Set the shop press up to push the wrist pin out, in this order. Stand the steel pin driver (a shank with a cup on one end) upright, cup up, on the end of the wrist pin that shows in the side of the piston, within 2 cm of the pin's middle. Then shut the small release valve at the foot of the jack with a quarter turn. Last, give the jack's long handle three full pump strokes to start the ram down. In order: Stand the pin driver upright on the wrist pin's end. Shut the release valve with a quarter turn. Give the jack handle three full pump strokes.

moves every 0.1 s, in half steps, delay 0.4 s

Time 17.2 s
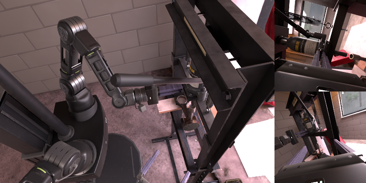C552 R504658295561507579579507439110e388614238 L523646367599500512500600500010e419585406

hold
hold
hold
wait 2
L484498500
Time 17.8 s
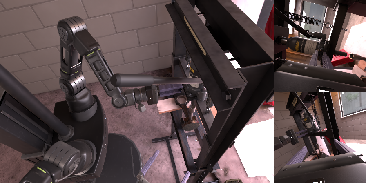C552 R504658295561507579579507439110e388614238 L523646368599500513500600501020e419585406

L466498498
L443492492498502500500
L428482484496502502505
L434456471493506507500
L449430461487510509509
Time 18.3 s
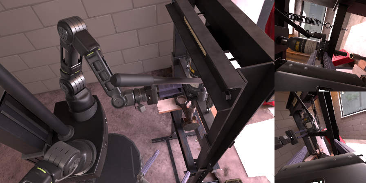C552 R504658295561507579579507439110e388614238 L522646368599500513500600501028e418585406

L459418456483512512500
L465416454483512512509
L469414453483514512500
L469414453483514512504
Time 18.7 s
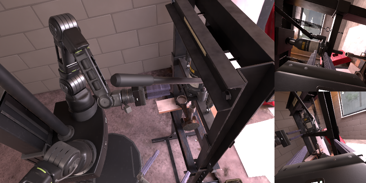C552 R504658295561507579579507439110e388614238 L508641363600503509497600498028e408582410

L467412455483512512500
L467412455485514512505
L467414455485514512500
L467414455483514512504
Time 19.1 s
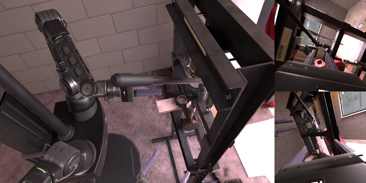C552 R504657295561507579579507439110e388614238 L500623353599512499488598487040e391581419

L467416453483514512500
L467414453483512512504
L467414455483512512500
L467416455483514510504
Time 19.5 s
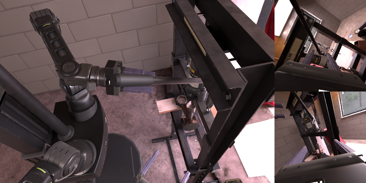C552 R504657295561507579579507439110e388614238 L493604342597521487477594477049e384582424

L465414456483514510500
L467414453483514512500
L477420452483512512500
L490430449485512510496
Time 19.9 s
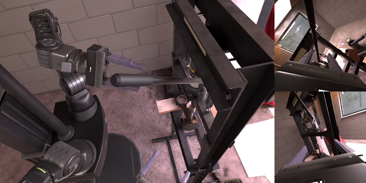C552 R504657295561507579579507439110e388614238 L486585332593528475465588468057e384581423

L517458452489508505500
L544488459494504503490
L557510466498502500500
L557518472498502498487
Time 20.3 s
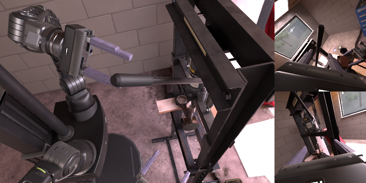C552 R504657295561507579579507439110e388614238 L479566321587532462454580461061e389580417

L544516481
L529510489
L514504496
hold
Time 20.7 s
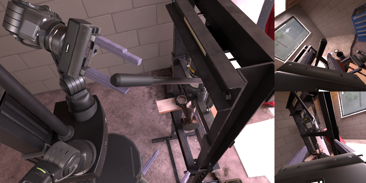C552 R504658295561507579579507439110e387614238 L486562310584534457449576460052e398579407

hold
hold
hold
L498498502500500500460
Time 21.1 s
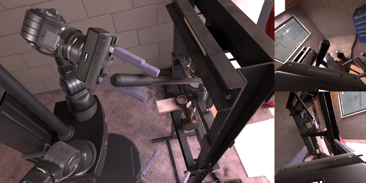C552 R504658295561507579579507439110e388614238 L494565307584533456449576460048e402580404

L498498502500500500460
L496500502500500500460
hold
L498498502
L498498502500500500460
L498500502500500500466
hold
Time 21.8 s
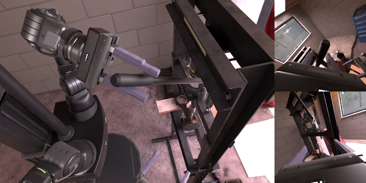C552 R504658295561507579579507439110e388614238 L494565307584533456449576460048e402580404

hold
hold
hold
hold
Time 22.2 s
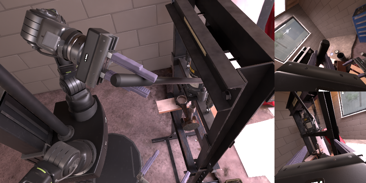C552 R504658295561507579579507439110e388614238 L494565306584533456449576460025e402580404

L487518493504500496500
L474540481509500489500
L465562474514500482500
L462576470518500480500
L462584470520500480500
L465588474520500480500
L469590477520500480500
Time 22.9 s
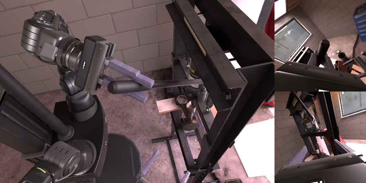C552 R504657295561507579579507439110e388614238 L491569305585530457453580462025e400580405

L472592479520500480500e495498476
L476596483520500480500
L480596486520500478500
L485596490520500480500
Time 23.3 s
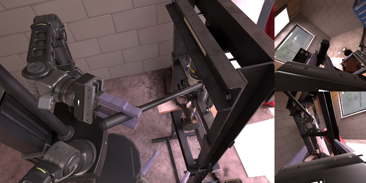C552 R504657295561507579579507439110e388614238 L483586298590520461468591473025e397579405

L489590493518500480500
L494580497516500482500
L498558500511500489500
L500508502502500500500
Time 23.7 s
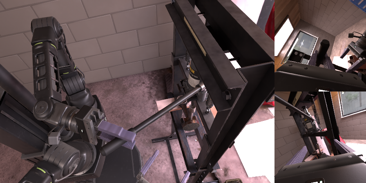C552 R504657295561507579579507439110e388614238 L478604294592511463483597485025e398579399

L502458504491500513500
L505420508484500520500
L509404513480500522500
L516394516478500522500
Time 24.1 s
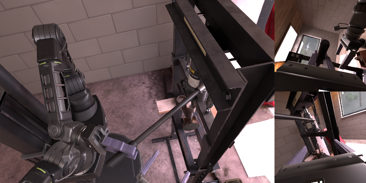C552 R504657295561507579579507439110e388614238 L476623292593501464499600498025e401580390

L521392522478500522500
L525392527476500523500
L530394531476500523500
L534398535478498522500
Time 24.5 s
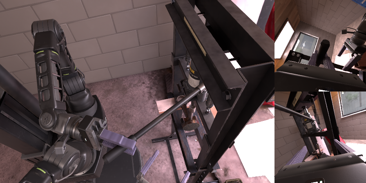C552 R504657295561507579579507439110e388614238 L477610293593510463485598490025e398579398

L538400538478498522500
L543404542478498522500
L545412543478500521500
L541426540480500518500
